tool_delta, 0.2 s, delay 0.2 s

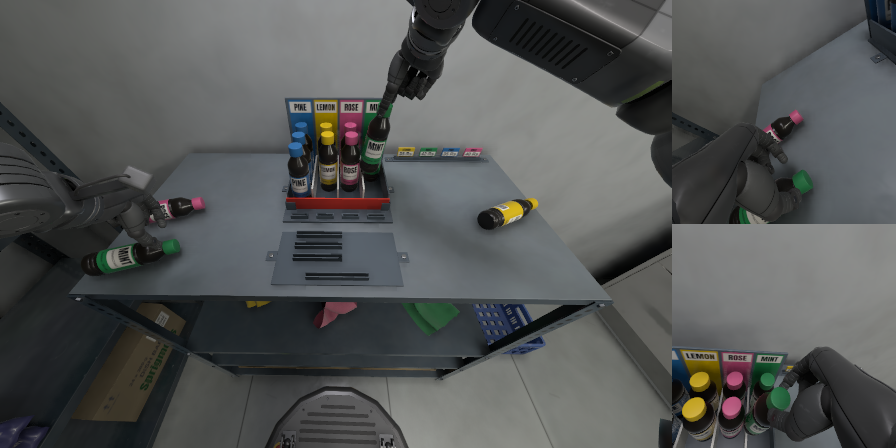R 100 171 468, -30 94 16, 45 -1 89, 13, tips 16 26 125, 15 64 126, 7 45 62, -10 43 56, -22 42 51. L -338 324 274, -1 100 3, 31 3 -95, 21, tips 15 -21 124, 16 -72 125, 6 -43 74, -10 -40 66, -21 -39 59. Base. Head 2 40. Camera 1291, 0 74 67, 100 0 0

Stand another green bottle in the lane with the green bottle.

R494505518499496501487t502519495i503482494m500500500r500500500l500500500 L500500500500500500499t500500500m500499499r500500500l500500499
